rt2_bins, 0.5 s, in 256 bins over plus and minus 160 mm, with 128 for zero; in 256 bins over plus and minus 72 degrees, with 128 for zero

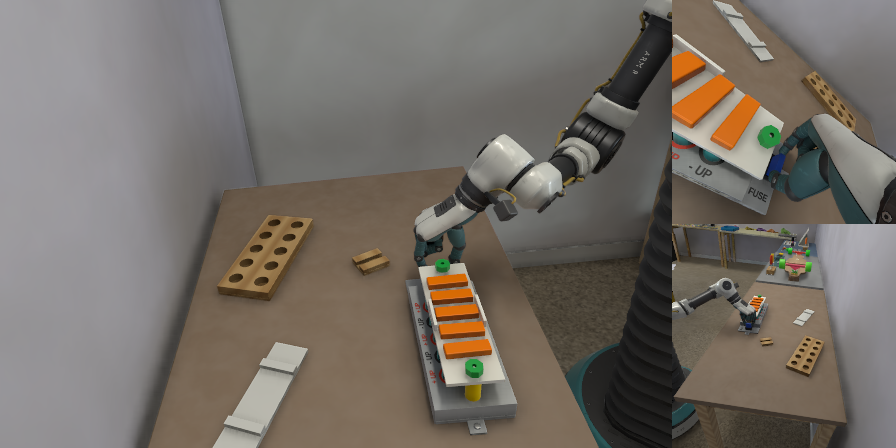R 474 -424 50, -1 -2 -100, 62 -78 1, 13, tips 17 27 124, 16 66 125, 7 45 63, -10 43 56, -22 42 51. Base. Camera 1154 -41 667, -62 -56 -55, -62 78 -10

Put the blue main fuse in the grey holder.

0 128 128 126 128 128 128 206 127 114 131 127 142 131 128 128 128 128 128 128 128 128 128 128 128 128
